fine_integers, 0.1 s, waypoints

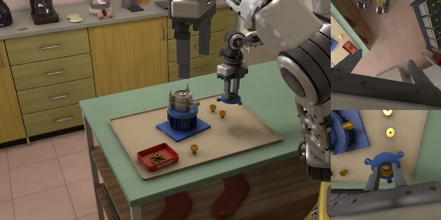R 378 -373 153, 0 0 -100, -53 -85 0, 29. L 321 244 530, 0 0 -100, 0 100 0, 110. Base. Camera 110 899 804, 34 -81 -49, -93 -37 -3
37784,-37267,15263,-30178,8585,29,2946,32077,24419,52973,12,-31409,9,11000,0,0,0

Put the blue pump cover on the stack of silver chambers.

40330,-36346,19913,-30200,8544,-16,1963,32062,24527,52969,10,-31412,13,11000,-13,8,0
